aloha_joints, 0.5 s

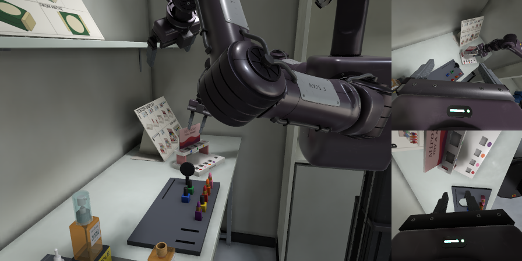R joints 116 67 -115 99 -69 10 30, 534 -334 215, 25 18 -95, -96 -3 -26, 42. L joints 104 45 -50 101 -83 14 -55, 510 67 544, 43 -65 -62, -63 -71 31, 110. Torso joints 766. Base. Camera 265 804 559, 22 -93 -29, -97 -23 0
[1.811, 0.780, -0.881, 1.770, -1.455, 0.249, -0.961, 1.00, 2.018, 1.174, -2.005, 1.729, -1.207, 0.180, 0.518, 0.38, 0.766, 0.000, 0.000, 0.000]

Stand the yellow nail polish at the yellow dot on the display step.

[1.812, 0.779, -0.881, 1.768, -1.456, 0.249, -0.962, 1.00, 2.046, 1.124, -2.064, 1.999, -1.149, -0.028, 0.458, 0.38, 0.765, 0.000, 0.000, 0.000]
